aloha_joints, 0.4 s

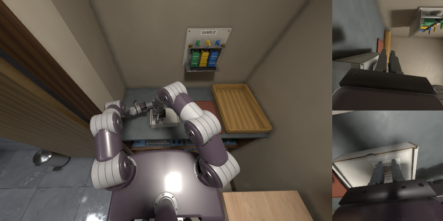R joints -31 52 24 77 -1 27 28, 446 39 930, 2 0 -100, -6 100 0, 24. L joints 13 71 39 47 -80 -79 -77, 572 86 970, 45 -89 -12, -9 -17 98, 12. Torso joints 850. Base. Camera 13 -1 1713, 55 -1 -83, -2 -100 0
[0.225, 1.248, 0.685, 0.820, -1.392, -1.372, -1.347, 0.13, -0.538, 0.902, 0.412, 1.346, -0.016, 0.463, 0.491, 0.26, 0.850, 0.000, 0.000, 0.000]

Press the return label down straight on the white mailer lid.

[0.321, 0.848, 1.059, 1.204, -0.955, -1.432, -1.703, 0.57, -0.534, 0.921, 0.411, 1.333, 0.000, 0.466, 0.473, 0.25, 0.849, 0.000, 0.000, 0.000]
